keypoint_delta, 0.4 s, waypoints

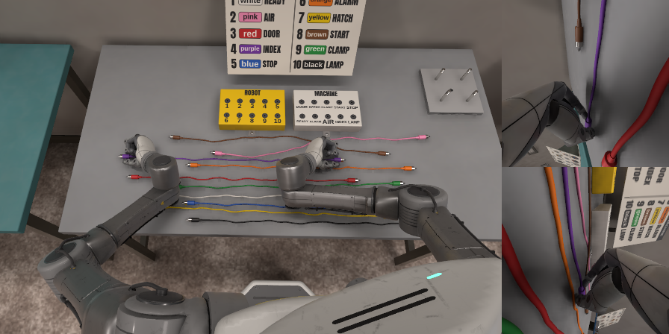R 269 1028 474, 82 58 -2, 3 0 100, 8, tips 16 33 134, 16 67 136, 7 47 81, -11 43 71. L -400 1028 483, -82 57 0, 0 0 -100, 9, tips 16 -33 135, 16 -68 135, 7 -47 80, -11 -43 72. Base. Camera 1040, 0 92 40, 100 0 0

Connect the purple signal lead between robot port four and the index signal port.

R501502500499500508499500492t501505500i501493500m500500499 L499502500501501508501501490t501493500i501506500m500500500r500500500 B500500500
